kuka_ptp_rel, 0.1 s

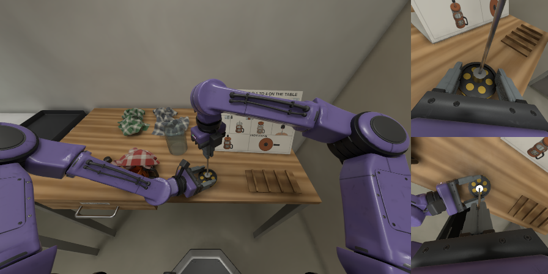R joints 110 22 91 100 -31 -117 -97, 425 -8 1028, 0 0 -100, 57 -82 0, 5. L joints 118 35 37 136 -33 40 115, 424 -5 881, 52 -74 -44, -82 -57 0, 67. Torso joints 683. Base. Head 0 45. Camera 131 0 1403, 71 0 -71, 0 -100 0

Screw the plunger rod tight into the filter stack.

R: PTP_REL {A1 -0.27, A2 0.00, A3 -0.09, A4 0.07, A5 -0.37, A6 0.22, A7 -0.11}
R: GRIP(0.0)
L: PTP_REL {A1 -0.33, A2 0.00, A3 0.02, A4 -0.22, A5 -0.23, A6 -0.02, A7 0.03}
